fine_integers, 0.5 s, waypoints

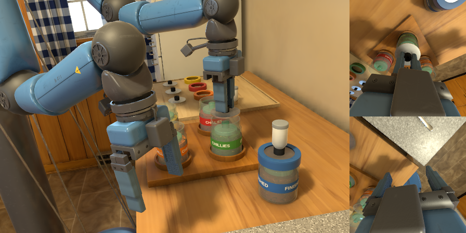R 371 -431 125, 11 -8 -99, -60 -80 0, 94. L 533 -182 152, 0 -1 -100, -66 -75 0, 20. Base. Camera 416 -825 410, -1 92 -39, 99 -4 -10
37075,-43074,12459,29323,-9754,2074,9400,53318,-18236,15193,29366,-11045,55,2020,0,0,0

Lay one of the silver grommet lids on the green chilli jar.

37044,-43045,12490,29323,-9754,2081,9400,53212,-18148,13643,29439,-11060,-61,970,-1,13,0
